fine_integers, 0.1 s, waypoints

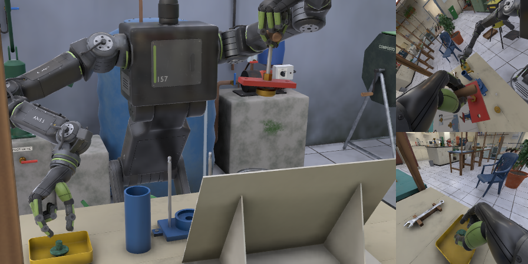R 556 -426 72, 55 17 -82, 30 -95 0, 16, tips 15 25 124, 15 69 125, 7 43 73, -10 40 66, -22 39 59. L 519 92 446, -1 0 -100, 4 100 0, 0, tips 15 -41 123, 24 -53 124, 5 -50 123, -10 -43 56, -22 -42 51. Base. Camera 1591 -519 612, -89 35 -30, 36 93 1
55618,-42632,7231,-28765,-4467,-9178,1575,1501,2505,12417,1480,6875,12512,671,4285,7320,-971,4019,6568,-2151,3908,5899,51866,9241,44575,-651,-31305,15,0,1491,-4089,12287,2402,-5259,12444,547,-4992,12338,-999,-4298,5584,-2189,-4189,5081,0,0,0

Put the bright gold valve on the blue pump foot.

53586,-41091,9983,-28723,-4570,-9189,1556,1463,2520,12426,1453,6847,12507,661,4329,7418,-982,4033,6530,-2090,3896,5842,51771,9248,44880,-654,-31346,-78,0,2363,-7082,10692,1768,-2894,11157,549,-4697,12197,-1030,-4234,5605,-2117,-4108,5146,11,-64,3
